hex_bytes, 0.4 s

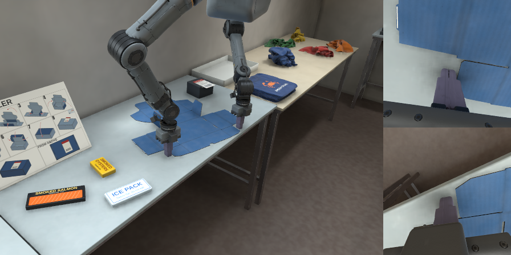R 281 806 1407, 0 100 1, -80 1 -60, 0. L -60 806 1147, 0 100 -1, 80 0 60, 0. Base. Camera 818, 3 51 86, 100 -5 0

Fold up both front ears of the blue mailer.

7FA8917EB800800800F568098947DF800800800F25800800800
